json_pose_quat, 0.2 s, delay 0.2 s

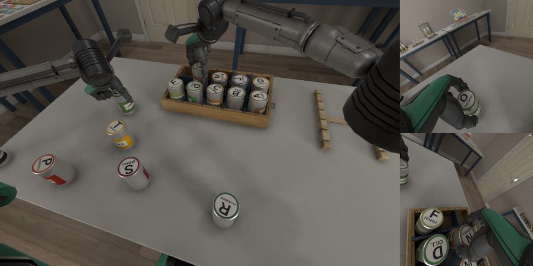R 629 187 922, 6 -6 -100, 71 70 0, 43, tips 15 14 124, 23 72 126, 6 72 125, -10 43 56, -22 42 51. L 490 409 886, 28 -7 -96, -26 -97 -1, 55, tips 15 -9 125, 24 -79 125, 6 -79 126, -10 -40 66, -21 -39 60. Base. Head 17 43. Camera 153 24 1244, 57 21 -79, 29 -96 -5
{"right": {"position": [0.629, 0.187, 0.922], "rotation": [0.037, 0.384, 0.923, -0.016], "gripper": 0.043, "thumb": [0.015, 0.014, 0.124], "index": [0.023, 0.072, 0.126], "middle": [0.006, 0.072, 0.125], "ring": [-0.010, 0.043, 0.056], "little": [-0.022, 0.042, 0.051]}, "left": {"position": [0.490, 0.409, 0.886], "rotation": [0.015, 0.980, -0.131, 0.147], "gripper": 0.055, "thumb": [0.015, -0.009, 0.125], "index": [0.024, -0.079, 0.125], "middle": [0.006, -0.079, 0.126], "ring": [-0.010, -0.040, 0.066], "little": [-0.021, -0.039, 0.060]}, "base": [0.000, 0.000, 0.000], "head": [0.298, 0.751]}

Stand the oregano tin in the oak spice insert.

{"right": {"position": [0.629, 0.188, 0.895], "rotation": [0.037, 0.384, 0.922, -0.015], "gripper": 0.028, "thumb": [0.016, 0.030, 0.122], "index": [0.023, 0.066, 0.125], "middle": [0.006, 0.064, 0.123], "ring": [-0.011, 0.043, 0.056], "little": [-0.021, 0.041, 0.052]}, "left": {"rotation": [0.015, 0.980, -0.131, 0.148], "gripper": 0.041, "thumb": [0.015, -0.014, 0.125], "index": [0.024, -0.071, 0.126], "middle": [0.006, -0.070, 0.126]}, "head": [0.296, 0.748]}
